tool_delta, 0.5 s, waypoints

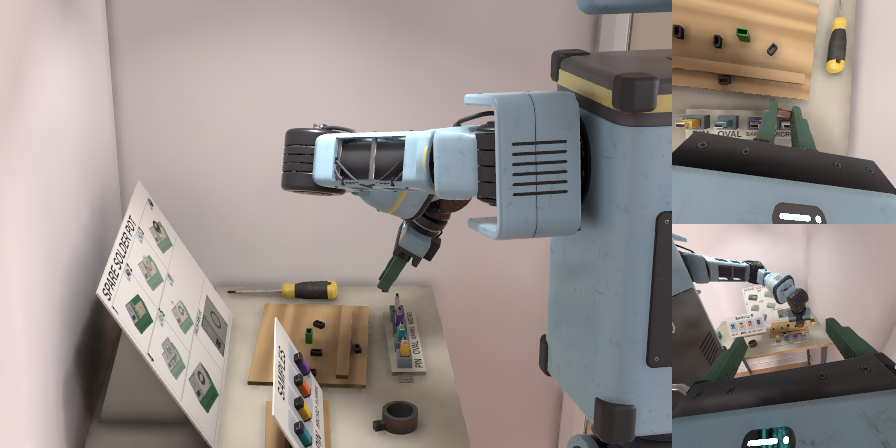R 549 604 1672, -99 10 3, 2 -7 100, 110. L 92 866 1748, -46 88 7, 15 0 99, 19. Base. Camera 955, 0 40 92, 100 -1 0

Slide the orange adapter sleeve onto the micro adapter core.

R500500500 L480513497509500483491 B500500500
